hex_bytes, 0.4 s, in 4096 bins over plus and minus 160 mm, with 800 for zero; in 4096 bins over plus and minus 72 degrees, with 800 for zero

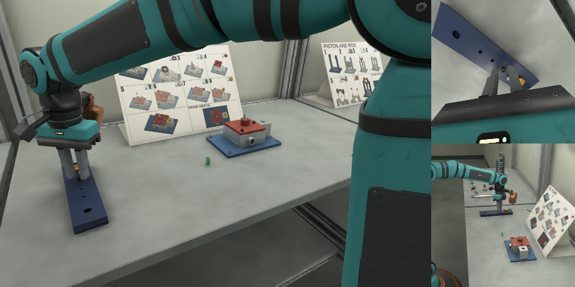R -296 330 493, 0 100 0, -99 0 11, 22. Camera 375, 2 45 89, 100 -3 0

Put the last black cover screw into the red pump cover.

8098078538057F380DCCD
